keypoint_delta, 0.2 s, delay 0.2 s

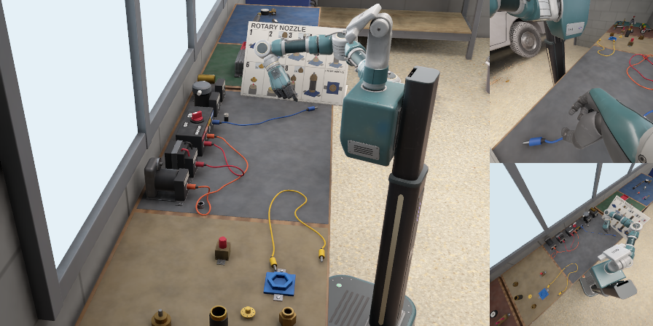R 202 1037 2232, 54 84 9, 6 7 -100, 16, tips 15 25 124, 15 69 125, 7 44 74, -10 40 66, -21 39 59. Base. Camera 1128, 0 52 86, 100 0 0

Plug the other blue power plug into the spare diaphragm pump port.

R553520509454505550490504551t500500500i500500500m500500500r500500499l500500500 B500500500
